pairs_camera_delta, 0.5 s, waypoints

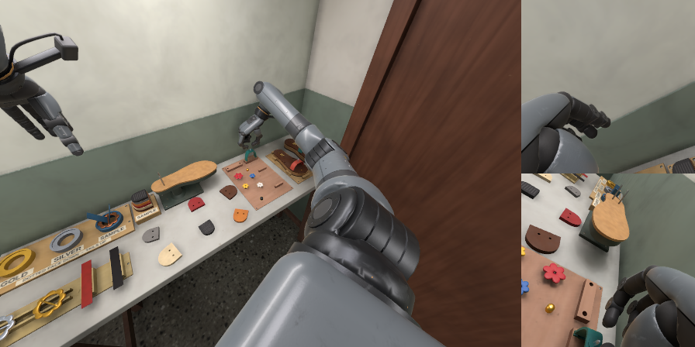R -48 -118 785, -2 73 69, -93 24 -28, 6, tips 17 30 108, 25 62 109, 6 44 75, -13 40 66. L -393 -72 362, 0 72 69, 77 44 -46, 96, tips 17 13 122, 29 -106 123, 6 -107 125, -18 -107 121. Camera 539, 0 -72 -69

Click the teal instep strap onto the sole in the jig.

R: position x=-1 y=+10 z=+11 rotation rx=+0.0 ry=-0.2 rz=-0.2 grip=+1 thumb thumb_x=+0 thumb_y=+0 thumb_z=+0 index index_x=+0 index_y=+0 index_z=+0 middle middle_x=+0 middle_y=+0 middle_z=+0 ring ring_x=+0 ring_y=+0 ring_z=+0 | L: position x=+0 y=+0 z=+0
